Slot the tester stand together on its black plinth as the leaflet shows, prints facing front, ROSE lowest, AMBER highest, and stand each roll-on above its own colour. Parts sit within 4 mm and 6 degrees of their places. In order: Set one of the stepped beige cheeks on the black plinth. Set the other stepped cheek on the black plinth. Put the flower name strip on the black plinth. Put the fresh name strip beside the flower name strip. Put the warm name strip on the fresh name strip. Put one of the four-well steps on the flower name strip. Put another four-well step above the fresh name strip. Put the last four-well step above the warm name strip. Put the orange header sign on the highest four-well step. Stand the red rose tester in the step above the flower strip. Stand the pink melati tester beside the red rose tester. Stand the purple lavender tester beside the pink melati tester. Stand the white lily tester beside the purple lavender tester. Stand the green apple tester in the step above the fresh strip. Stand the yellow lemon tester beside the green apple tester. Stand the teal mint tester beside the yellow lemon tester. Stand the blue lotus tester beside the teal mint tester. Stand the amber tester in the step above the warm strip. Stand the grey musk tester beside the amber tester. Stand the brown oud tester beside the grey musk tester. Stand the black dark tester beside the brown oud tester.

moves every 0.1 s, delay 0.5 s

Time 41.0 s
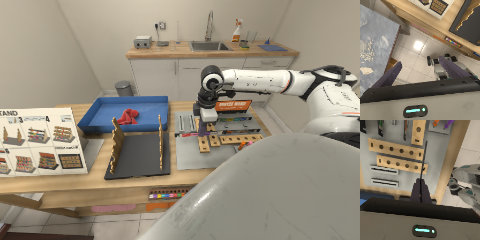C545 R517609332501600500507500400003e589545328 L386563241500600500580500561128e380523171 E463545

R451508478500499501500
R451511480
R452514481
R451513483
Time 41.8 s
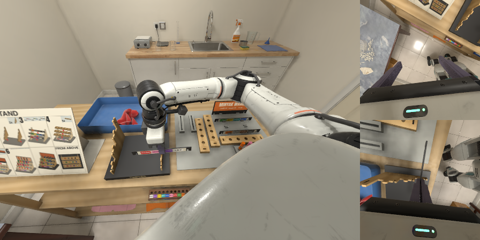C545 R475613311501600500508500400003e542554337 L386563241500600500580500561128e380523171 E463545

R492518499
R498513500
hold
hold
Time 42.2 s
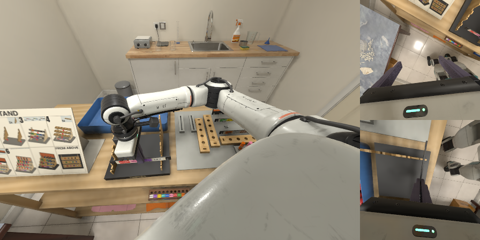C545 R456618305501600500508500400003e523556332 L386563241500600500580500561128e380523171 E463545

R500500501
hold
hold
hold
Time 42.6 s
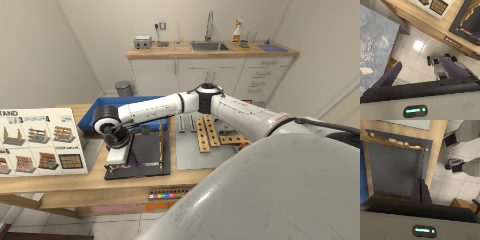C545 R452624304500600500508500400003e522559331 L386563241500600500580500561128e380523171 E463545

R501501500
R501503501
R501505501
R500505500
R500505500
R500506500
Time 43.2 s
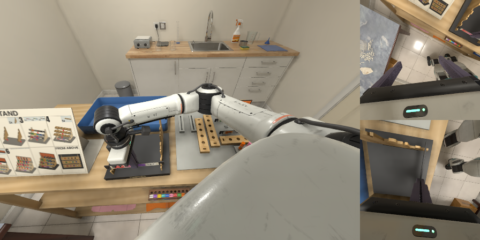C545 R452624304500600500508500400003e522559331 L386563241500600500580500561128e380523171 E463545

R500506500
R500506500
R500506500
R500505500
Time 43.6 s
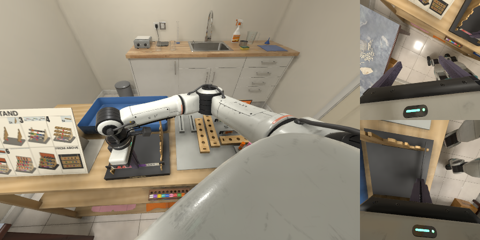C545 R452626305500600500508500400003e523560331 L386563241500600500580500561128e380523171 E463545

R500505500
R500506500
R500506500
R500506500
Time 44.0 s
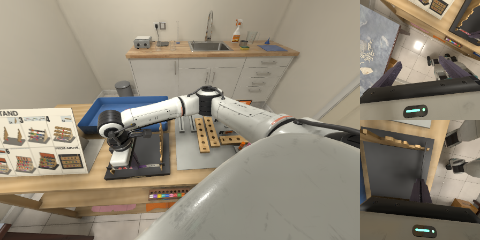C545 R452629305500600500508500400003e523561330 L386563241500600500580500561128e380523171 E463545

R500506500
hold
hold
R500500500
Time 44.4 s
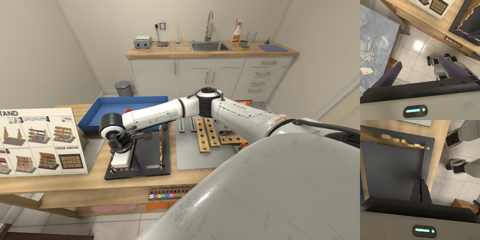C545 R452631305500600500509500400003e523562330 L386563241500600500580500561128e380523171 E463545

hold
hold
hold
R500500500500500500515
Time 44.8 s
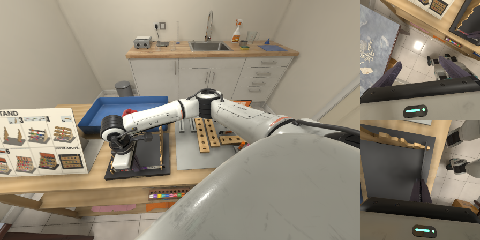C545 R452632304500600500509500400003e523563330 L386563241500600500580500561128e380523171 E463545

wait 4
R500494500
R500485500
R506475501
R514467502
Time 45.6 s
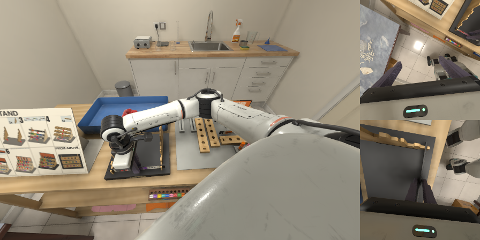C545 R452633304500600500509500400018e523563330 L386563241500600500580500561128e380523171 E463545

R527468506
R540474509500500500512
R548482513
R551489517500500499500
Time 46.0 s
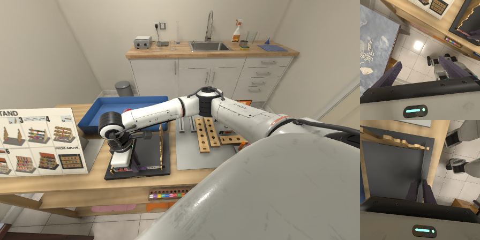C545 R453626305500600500509500400018e524560331 L386563241500600500580500561128e380523171 E463545

R551496520
R551501521
R550503524
R549505526
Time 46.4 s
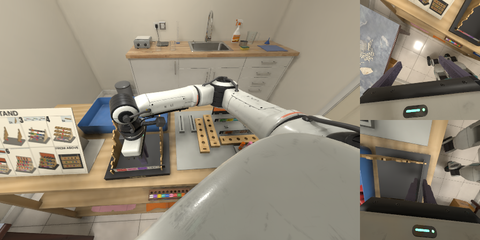C545 R469615309499600500508500400018e539555336 L386563241500600500580500561128e380523171 E463545

R549506527
R548506527500501499500
R547506528
R546506529
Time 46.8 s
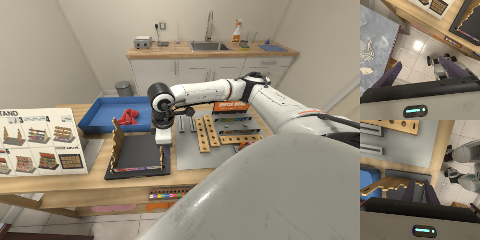C545 R491614318499600500509500400030e564552337 L386563241500600500580500561128e380523171 E463545

R545506531
R545506531
R544506532
R544506533
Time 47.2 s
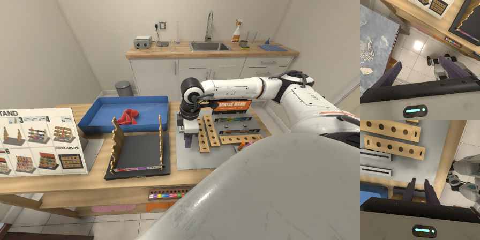C545 R512617330500600500508500400030e587548329 L386563241500600500580500561128e380523171 E463545

R544506533
R544505533
R543505534
R542505535
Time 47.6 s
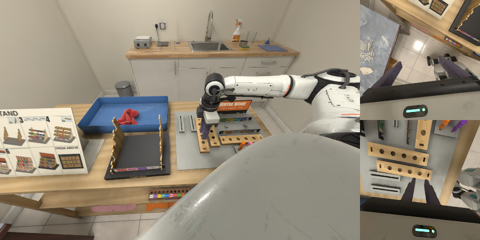C545 R532619344500600500508500400030e602543319 L386563241500600500580500561128e380523171 E463545

R542505534
R542504535
R542503535
R542502535
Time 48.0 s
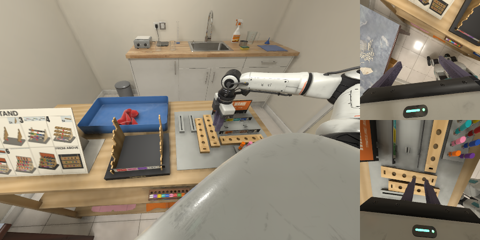C545 R551622359500600500508500400030e608539313 L386563241500600500580500561128e380523171 E463545

R537503532501501499500
R531505527
R520510518
R509516509
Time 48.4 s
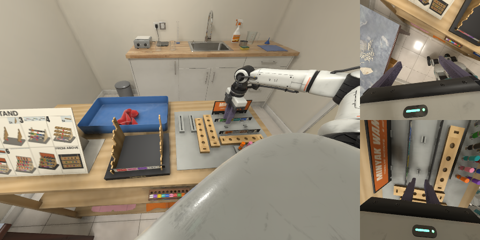C545 R569623374500600500508500400030e609539312 L386563241500600500580500561128e380523171 E463545

R502515503
R501507501
R500502500500500500500
hold
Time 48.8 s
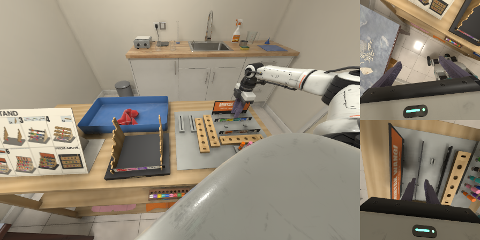C545 R583626386500600500507500400030e605542316 L386563241500600500580500561128e380523171 E463545

hold
hold
hold
R500505500
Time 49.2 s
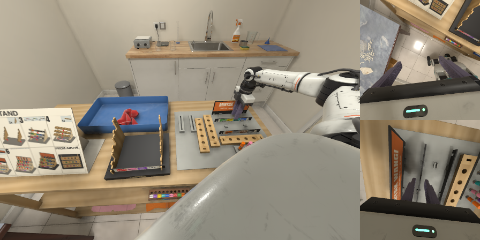C545 R584630387500600500507500400030e604543317 L386563241500600500580500561128e380523171 E463545

R500512499
R499516499
R500516500
R500512500
R500507499
hold
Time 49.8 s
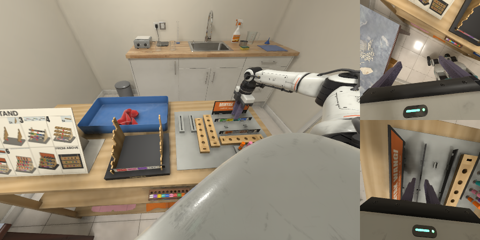C545 R584632387500600500507500400030e604544317 L386563241500600500580500561128e380523171 E463545

hold
R500500500500500500470
hold
hold
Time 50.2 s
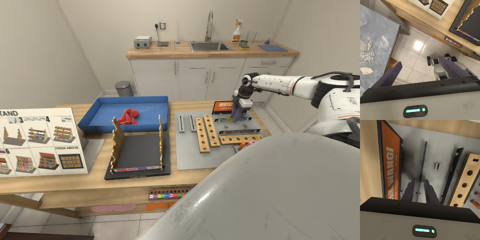C545 R584638386500600500507500400030e603545318 L386563241500600500580500561128e380523171 E463545

hold
hold
hold
R500498500
R500490500
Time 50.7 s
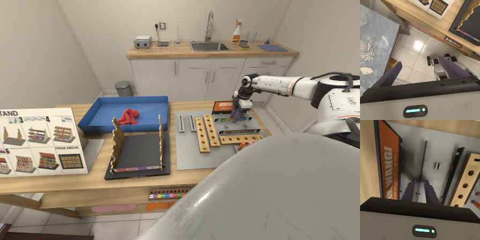C545 R584638386500600500507500400016e603545318 L386563241500600500580500561128e380523171 E463545

R498481500
R492475496
R485474491
R472478484
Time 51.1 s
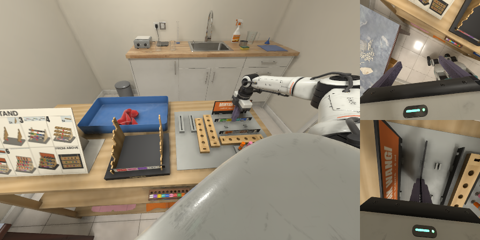C545 R584638386500600500507500400003e603545318 L386563241500600500580500561128e380523171 E463545

R461483478
R456485475
R456485474499499501500
R456484475
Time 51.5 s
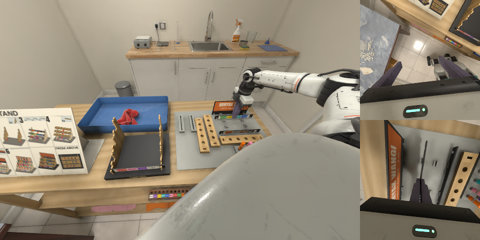C545 R580628384500600501507501400003e605542316 L386563241500600500580500561128e380523171 E463545

R455483475
R455482475e491501510
R455481476e488501513
R456481476e486502514
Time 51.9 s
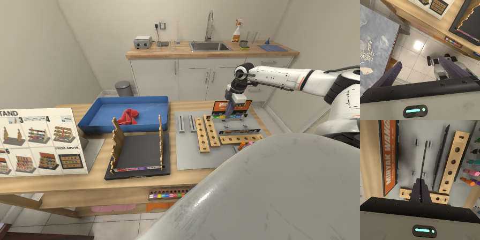C545 R562621374501600501507501400003e607540314 L386563241500600500580500561128e380523171 E463545

R456481476
R456481476
R456481476
R455481477
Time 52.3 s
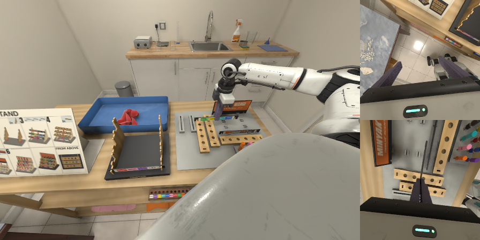C545 R542613363500600501507501400003e603541318 L386564241500600500580500561128e380523171 E463545

R454483477500499500500
R454489476
R453494476e458500518
R452498476e455500516
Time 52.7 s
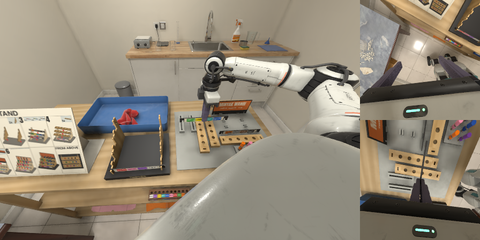C545 R523604352500600500508500400003e593543326 L386563241500600500580500561128e380523171 E463545

R452500476e454505512
R452504477e453506509
R452507478
R452510478
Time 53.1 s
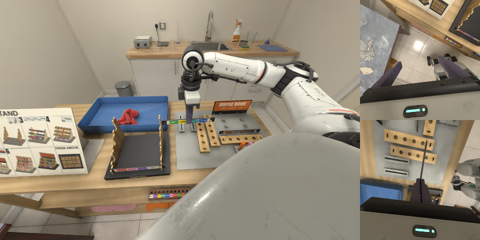C545 R503599342501600501508500400003e576544334 L386563241500600500580500561128e380523171 E463545

R451512479
R452515480
R454516481
R458515484
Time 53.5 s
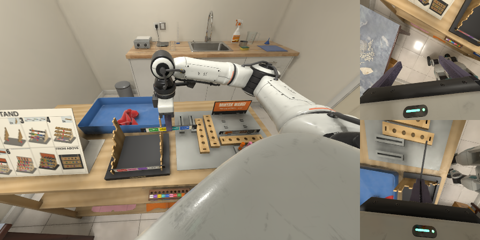C545 R482600332501600500508500400003e555546339 L386563241500600500580500561128e380523171 E463545

R466515488
R479517493
R491518497
R498513500
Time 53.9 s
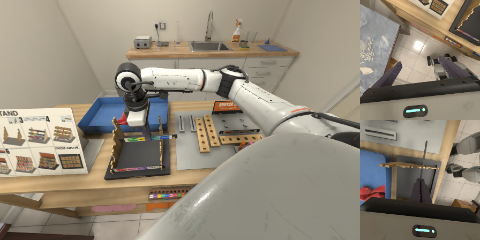C545 R461606322501600500508500400003e533549337 L386563241500600500580500561128e380523171 E463545

hold
hold
hold
hold
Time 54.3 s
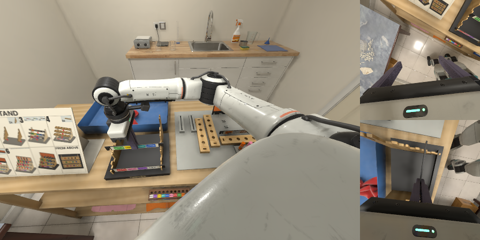C545 R451614319501600500508500400003e524552333 L386563241500600500580500561128e380523171 E463545

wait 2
R500501500
R500504500500499500500
R500505500
R500505500
R500506500
R500506500
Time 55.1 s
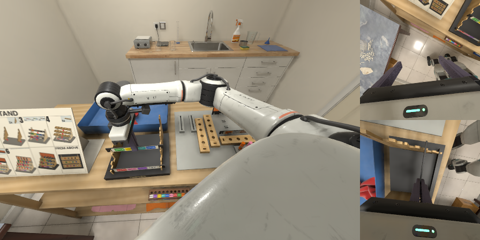C545 R451615319500600500508500400003e524553333 L386563241500600500580500561128e380523171 E463545

R500506500
R500506500
R500506500
R500505500
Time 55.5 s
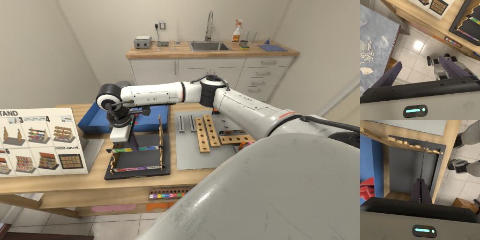C545 R451617319500600500509500400003e524554333 L386563241500600500580500561128e380523171 E463545

R500505500
R500506500
R500506500
R500506500
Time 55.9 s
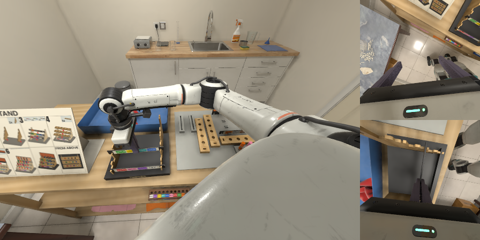C545 R451620319500600500509500400003e524555333 L386563241500600500580500561128e380523171 E463545

R500505500
R500503500
hold
hold
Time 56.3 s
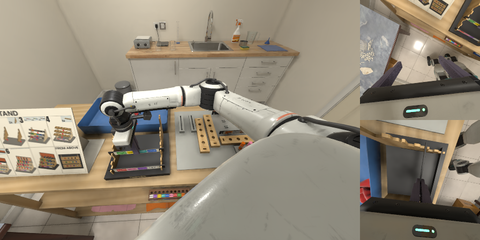C545 R451622319500600500509500400003e525556333 L386563241500600500580500561128e380523171 E463545

R500500500
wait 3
R500500500500500500515
hold
hold
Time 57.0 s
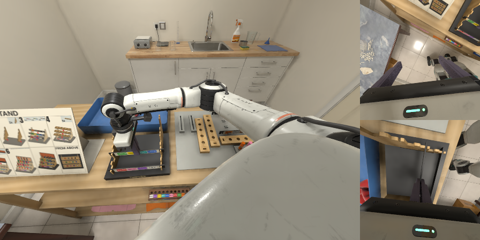C545 R451623319500600500509500400003e525557332 L386563241500600500580500561128e380523171 E463545

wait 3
R500498500
R500490500
R502481500
R508475500
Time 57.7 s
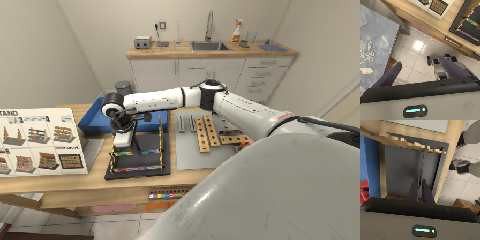C545 R451623319500600500509500400018e525557332 L386563241500600500580500561128e380523171 E463545

R519476499
R534483497
R546490498499500500512
R552493501
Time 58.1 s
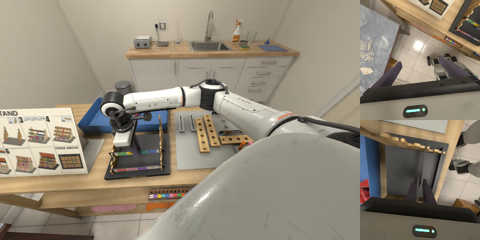C545 R451620319500600500509500400018e525555333 L386563241500600500580500561128e380523171 E463545

R554495504500501499500
R555499507
R555504510
R554507512
